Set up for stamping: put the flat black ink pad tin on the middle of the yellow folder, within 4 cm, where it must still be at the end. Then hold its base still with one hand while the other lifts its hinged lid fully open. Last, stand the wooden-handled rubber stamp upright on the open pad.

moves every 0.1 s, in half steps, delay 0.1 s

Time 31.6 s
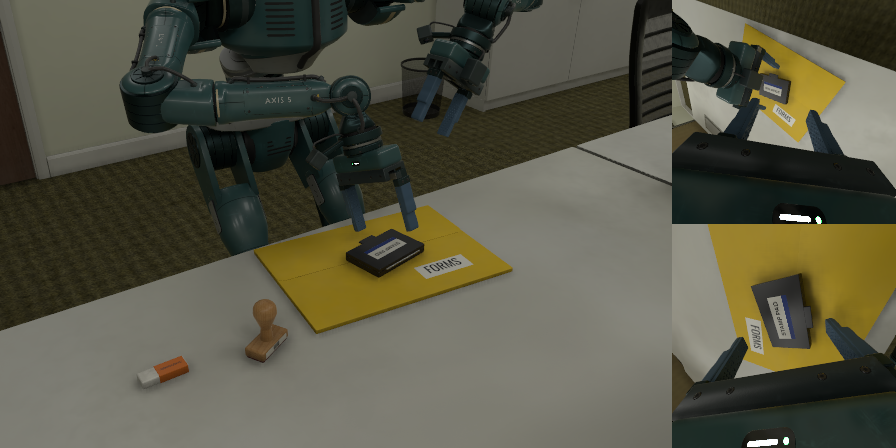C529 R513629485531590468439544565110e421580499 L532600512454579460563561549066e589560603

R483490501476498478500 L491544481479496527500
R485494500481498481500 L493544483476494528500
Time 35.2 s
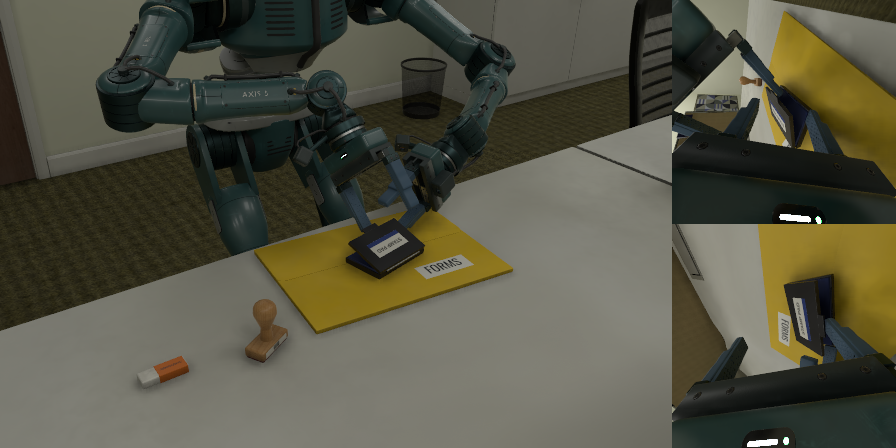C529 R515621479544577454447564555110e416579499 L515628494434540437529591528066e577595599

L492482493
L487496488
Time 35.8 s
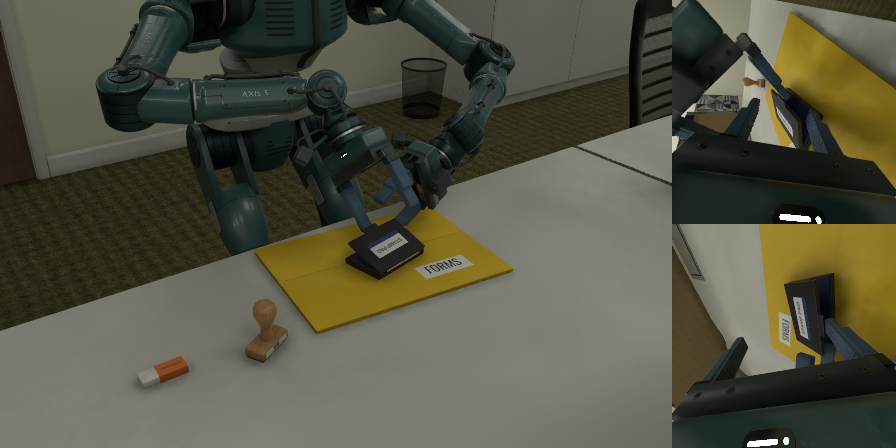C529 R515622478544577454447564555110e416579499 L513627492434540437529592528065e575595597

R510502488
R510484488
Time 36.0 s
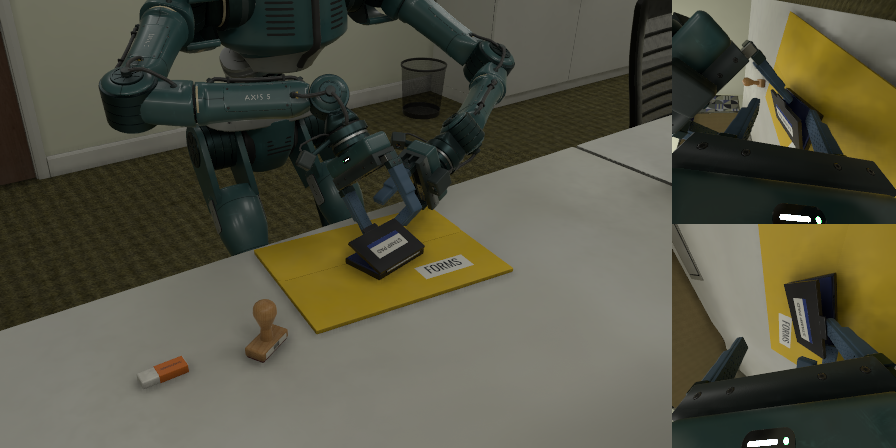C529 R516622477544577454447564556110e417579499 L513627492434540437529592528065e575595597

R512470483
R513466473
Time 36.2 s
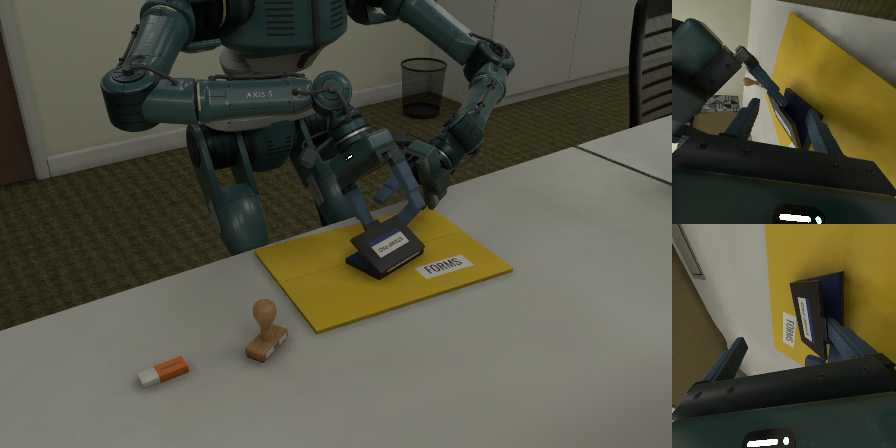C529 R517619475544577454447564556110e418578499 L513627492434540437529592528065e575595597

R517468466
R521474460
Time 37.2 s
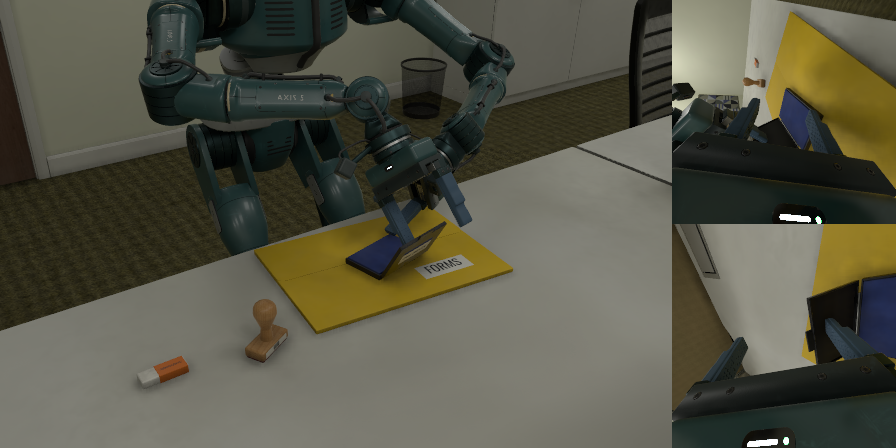C529 R531618457544577454447564556110e434577499 L513627492434540437529592528065e575595597

R504514495
R503504499
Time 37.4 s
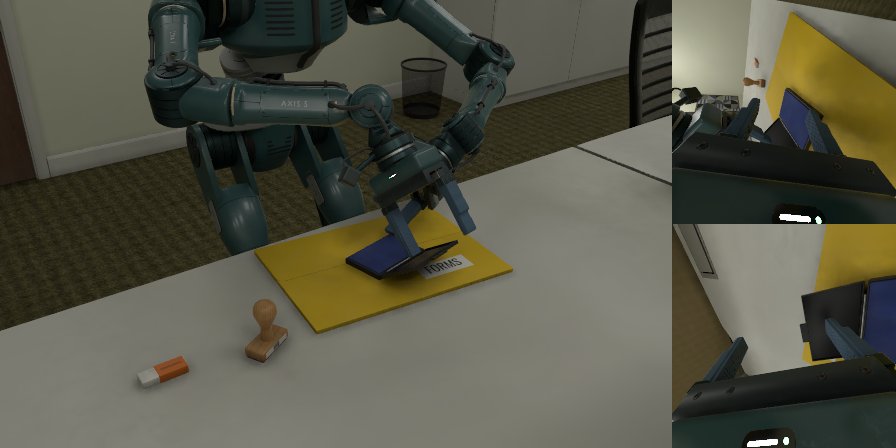C529 R531620456544577454447564556110e435577499 L513627492434540437529592528065e575595597

hold
hold
R498490499 L501500503
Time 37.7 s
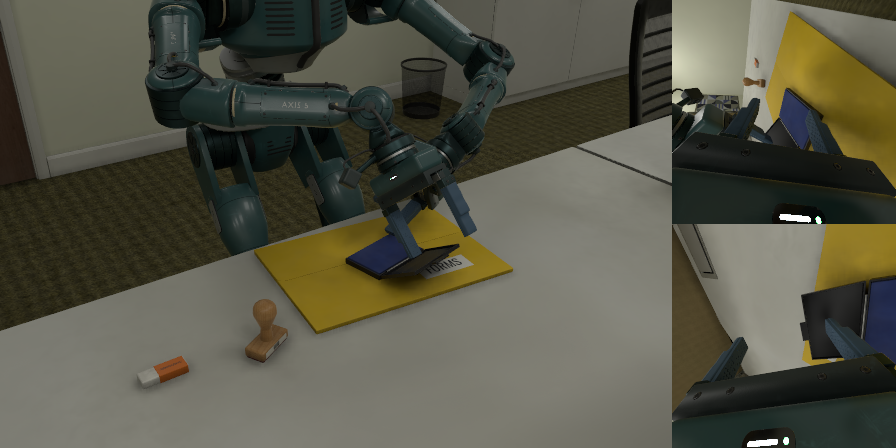C529 R532620456544577454447564556110e435577499 L513627492434540437529592528065e575595597

R495480496499498502500 L505494506e510486501
R483470493500494506500 L513482512
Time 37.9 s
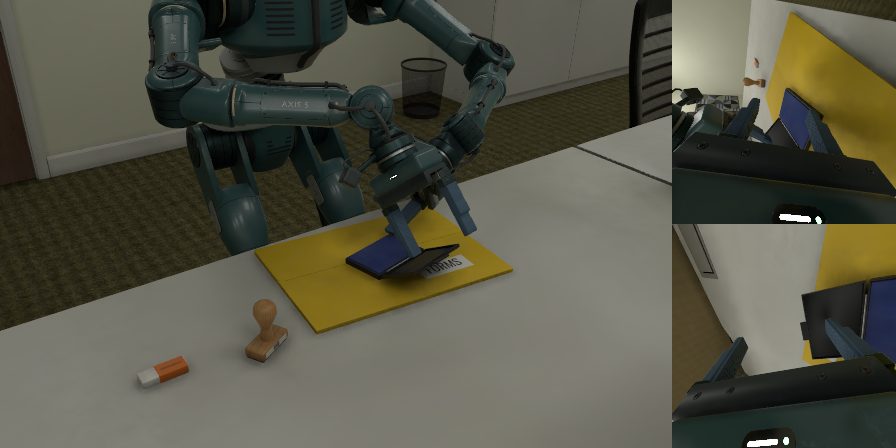C529 R531619456544577454447564555110e434576499 L513627492434540437529591528066e576594597

R469466486503492511500 L521472521
R451472476505488518500 L535470534
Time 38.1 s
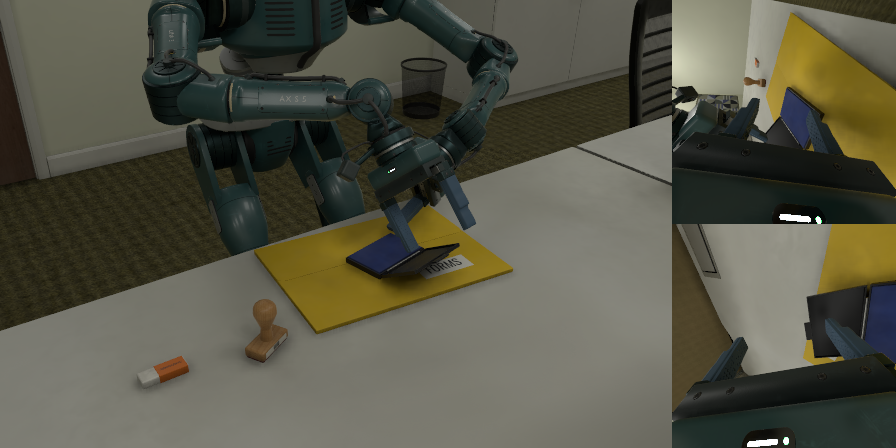C529 R529615455543578455443562554110e432574498 L515624494434541437529591528066e579592599

R436482471505484523460e471466491 L547472544
R425490466507482525460 L552474548
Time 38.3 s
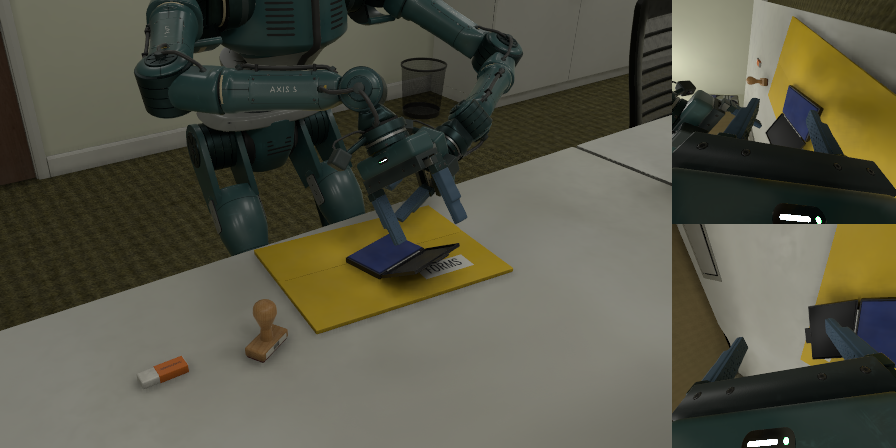C529 R523612452539582459436556552109e429570497 L520621498434541437529591528066e583590605

R420498462506482527460 L553474552
R420504462506480529466 L557476553
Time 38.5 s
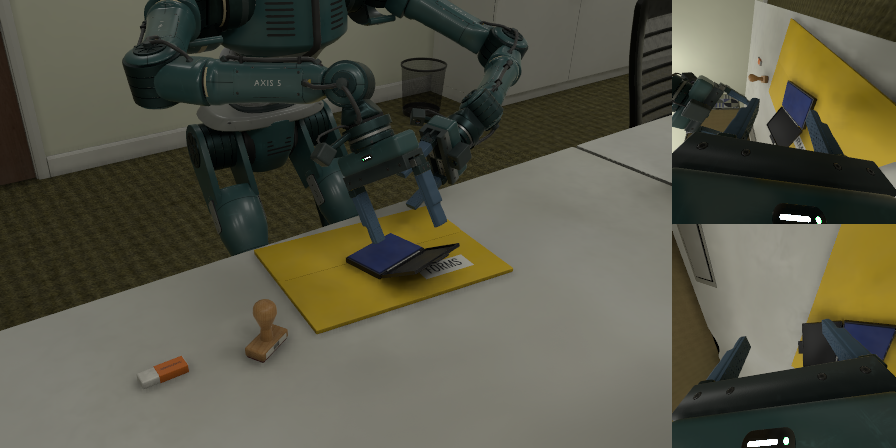C529 R514611448534587464427548549092e426568497 L525618504434541437529591528066e586589612

R419510464506480529500 L555476553
R417512464506480529500 L553476550e521482559
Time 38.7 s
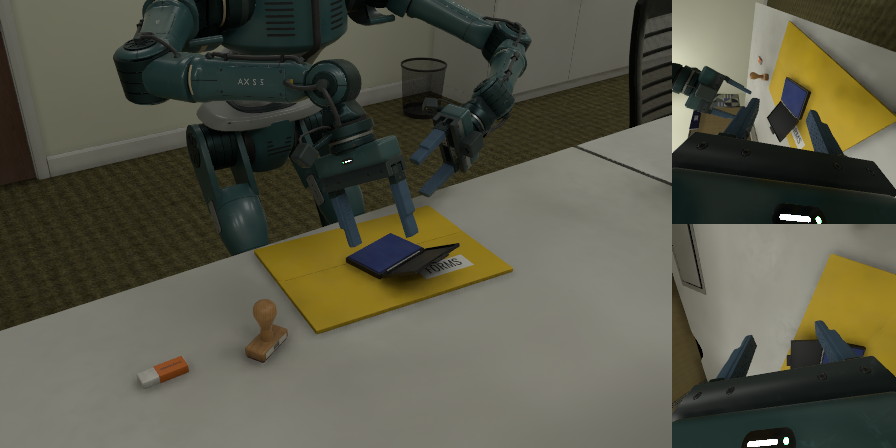C529 R505612444526591468419539543074e424567496 L532615510434541437530591528066e589588619

R418512462506480529500 L548480547e517480552
R420514462507480530500 L535484534
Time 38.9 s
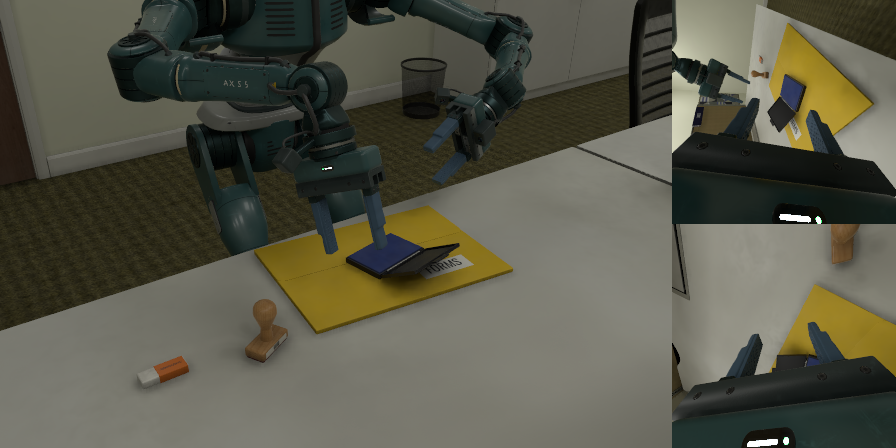C529 R496613440518594472412528538062e423565496 L538612515434541437530591528066e591585625

R419514464507482530500 L523492522
R425510466504482526500 L510494509
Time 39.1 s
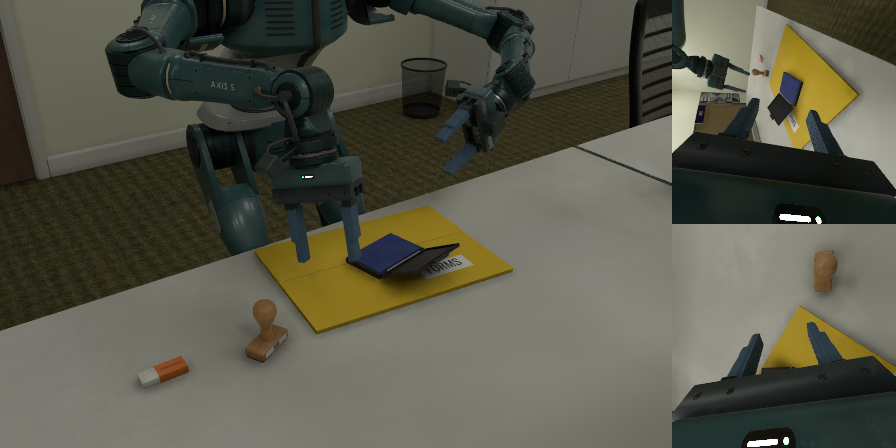C529 R486615436510597476407517532062e423565496 L541611519434541437529591528066e592584628

R434508469503484524500 L503498503
R451506476503488518500
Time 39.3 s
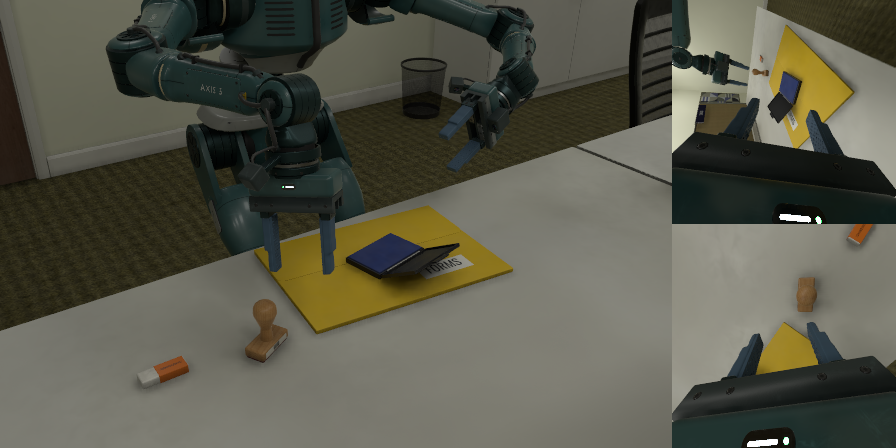C529 R478616433502598478404508525062e424564496 L542611520434541437529591528066e592584629

R471504487503492511500
R485502493
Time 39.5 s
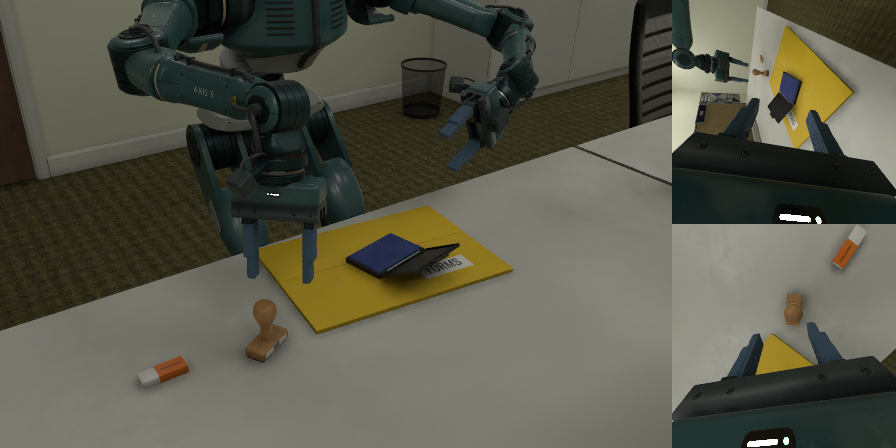C529 R474617431498598479402503522062e424564496 L542611520434541437529591528066e592584629

hold
hold
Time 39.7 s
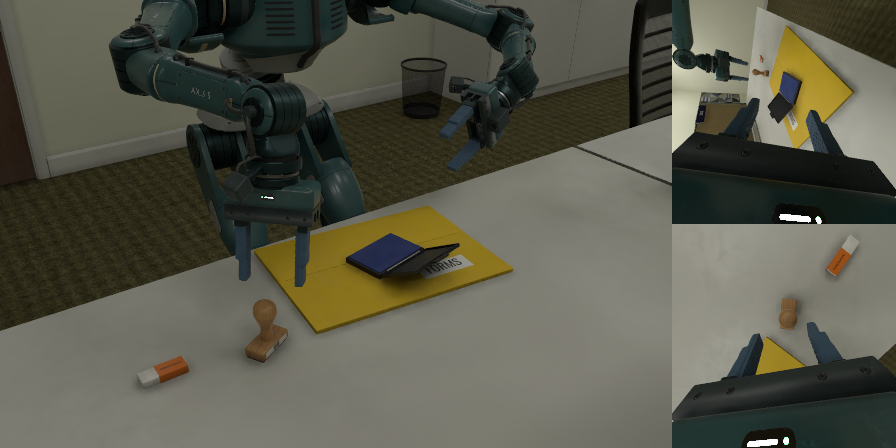C529 R472617430496598480402500520062e424564496 L542611520434541437529591528066e592584629

hold
R497508497
R494518494500500500490
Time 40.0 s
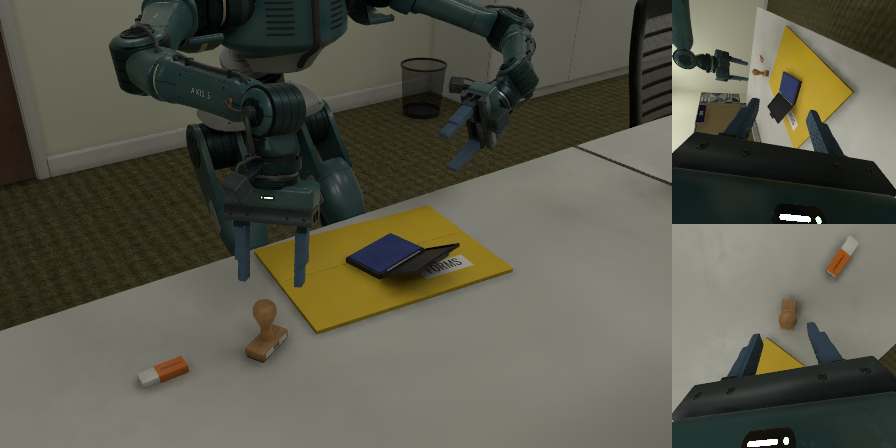C529 R472617430496598480402500521062e424564496 L542611520434541437529591528066e592584629

R490530491
R489536488
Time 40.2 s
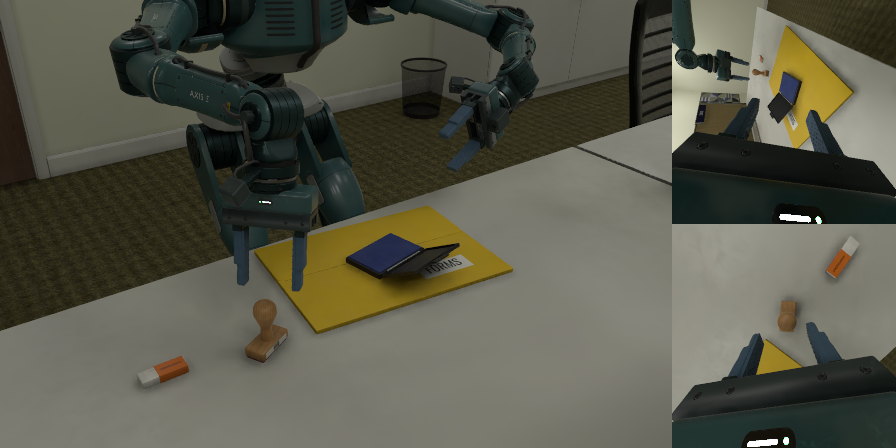C529 R471620429496598480402500521053e425565496 L542611520434541437529591528066e592584629

R492540487
R495538490
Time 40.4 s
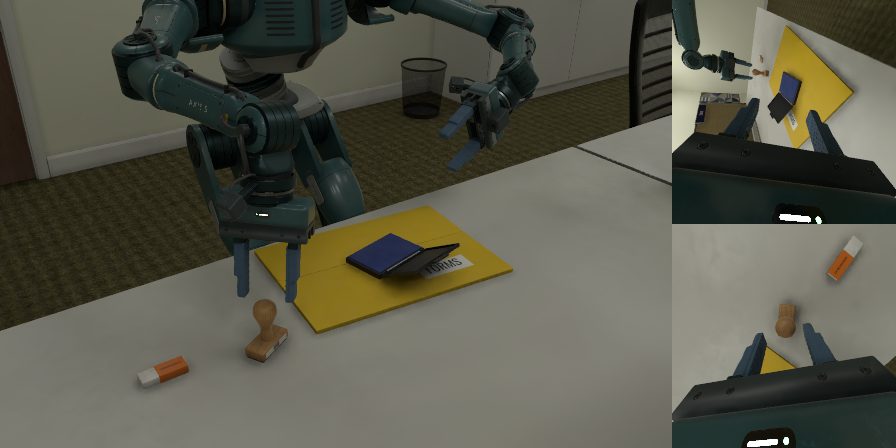C529 R470624427496598480402500521052e426567497 L542611520434541437529591528066e592584629

R498528493
R499518496
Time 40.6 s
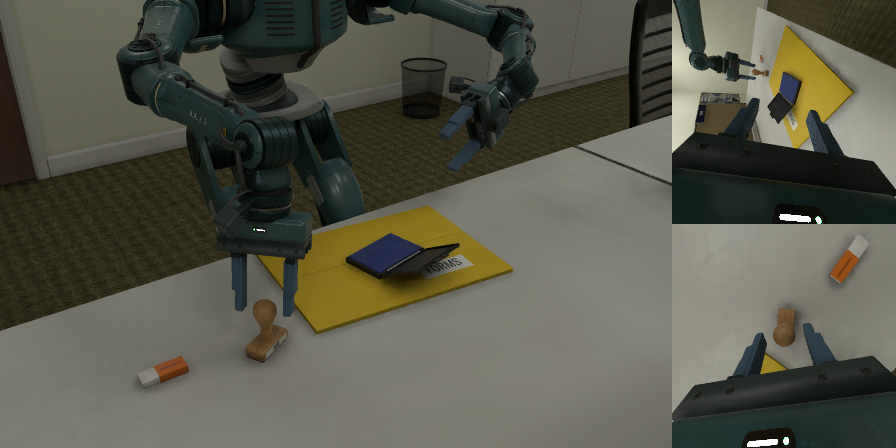C529 R470628426496598480402500521052e427569497 L542611520434541437529591528066e592584629

R501508498
hold
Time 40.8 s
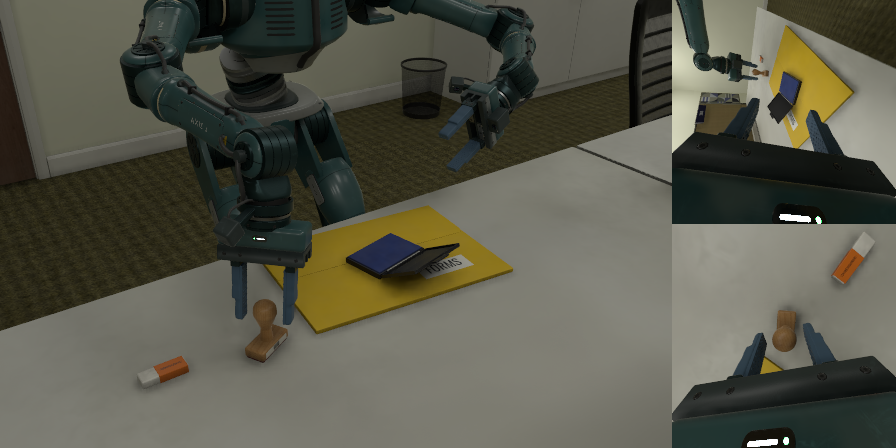C529 R470630426496598480402500521052e427569497 L542611520434541437529591528066e592584629

hold
R500500500500500500460
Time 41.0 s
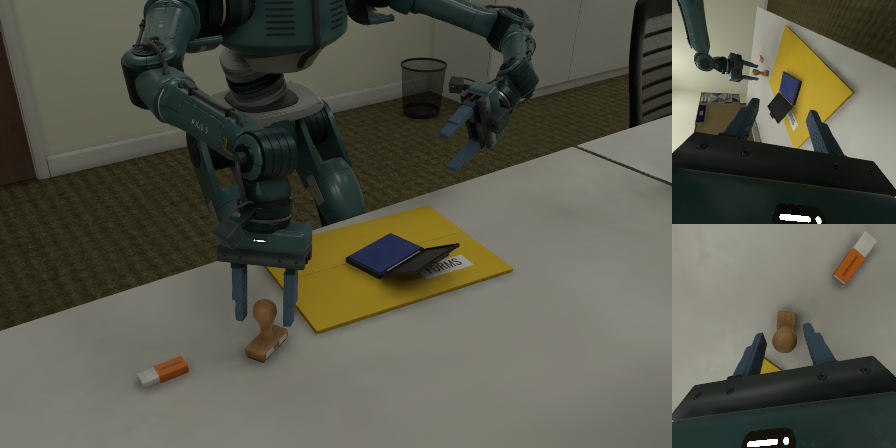C529 R470630426496598480402500521052e427570497 L542611520434541437529591528066e592584629

R500500500500500500460
R500500500500500500460
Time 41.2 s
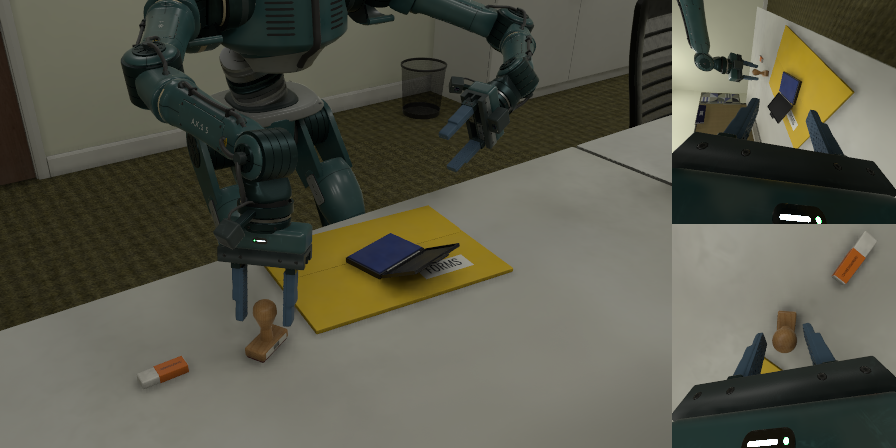C529 R470630426496598480402500521043e427570497 L542611520434541437529591528066e592584629

R500500500500500500460
R500500500500500500466
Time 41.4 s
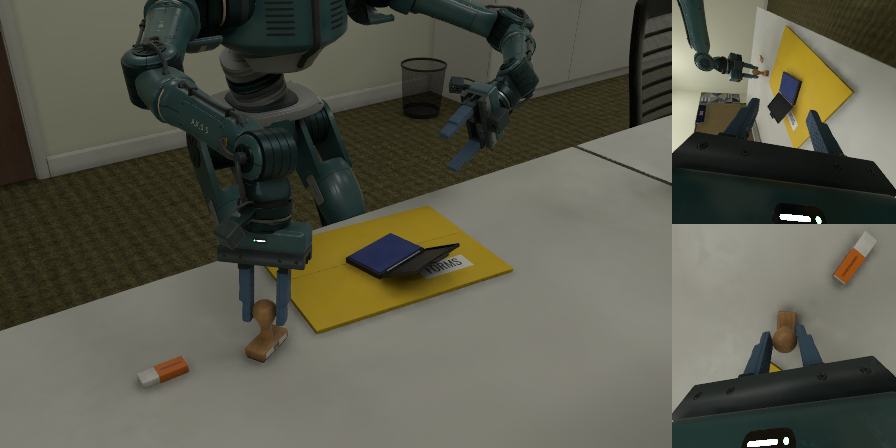C529 R470630426496598480402500521030e427570497 L542611520434541437529591528066e592584629

hold
R500498500
R500492500
